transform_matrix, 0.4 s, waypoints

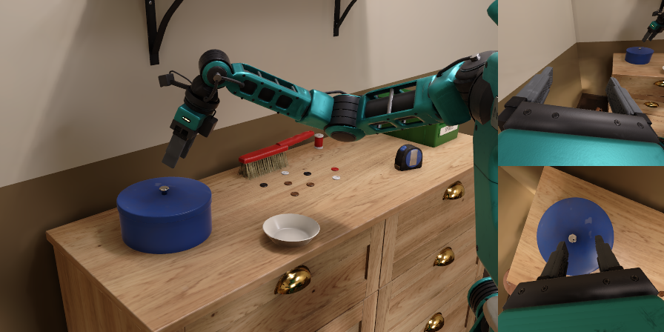R 610 -371 171, 44 -9 -89, -21 -98 0, 48. L 286 371 275, 88 -46 -7, -46 -84 -28, 94. Camera 387 637 557, 6 -93 -37, -100 -6 -1
right matrix: 0.872 -0.208 0.443 0.610 -0.187 -0.978 -0.092 -0.371 0.453 -0.003 -0.892 0.171; gripper: 0.048
left matrix: -0.070 -0.464 0.883 0.286 -0.279 -0.841 -0.464 0.371 0.958 -0.279 -0.071 0.275; gripper: 0.094

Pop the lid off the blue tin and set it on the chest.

right matrix: 0.872 -0.209 0.443 0.631 -0.187 -0.978 -0.093 -0.352 0.453 -0.002 -0.891 0.158
left matrix: -0.071 -0.464 0.883 0.286 -0.279 -0.840 -0.464 0.371 0.958 -0.279 -0.070 0.275
